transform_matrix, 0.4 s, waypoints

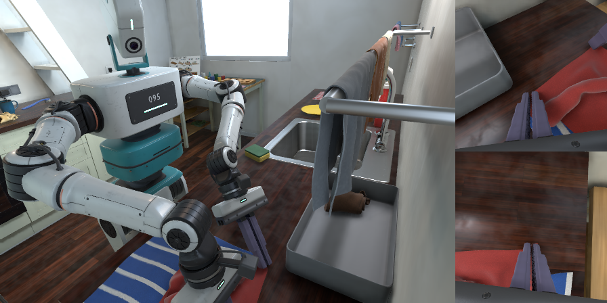R 661 -352 926, 27 0 -96, -2 -100 -1, 4. L 620 -160 928, 55 -22 -81, -37 -93 0, 5. Base. Camera 823 -566 1444, -52 73 -44, 83 55 -6
right matrix: 0.962 -0.017 0.274 0.661 -0.018 -1.000 0.000 -0.352 0.274 -0.005 -0.962 0.926; gripper: 0.004
left matrix: 0.747 -0.372 0.551 0.620 -0.300 -0.928 -0.219 -0.160 0.593 -0.001 -0.805 0.928; gripper: 0.005
base: 0.000 0.000 0.000

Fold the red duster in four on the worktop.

right matrix: 0.961 -0.016 0.277 0.662 -0.015 -1.000 -0.006 -0.353 0.277 0.001 -0.961 0.925; gripper: 0.000
left matrix: 0.752 -0.373 0.543 0.620 -0.303 -0.928 -0.218 -0.159 0.585 -0.001 -0.811 0.925; gripper: 0.000
